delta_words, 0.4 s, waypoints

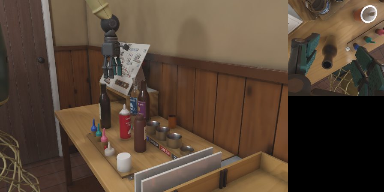R -152 193 1123, 1 100 0, -36 1 -93, 70. Camera 481, 0 26 96, 100 1 0

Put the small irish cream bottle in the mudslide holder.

R left 77 down 20 away 15 ccw 34
